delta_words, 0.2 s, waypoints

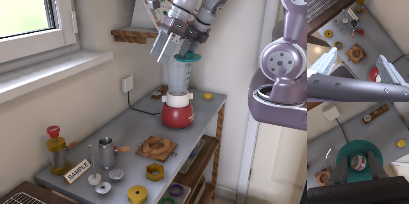R 135 257 1072, -34 86 37, 72 -1 69, 46. L 15 206 806, -44 89 -9, -21 -1 98, 94. Base. Camera 575, -1 41 91, 100 2 0

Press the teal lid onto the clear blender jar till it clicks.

R left 22 down 4 near 12 tipaway 0 close 10 L right 0
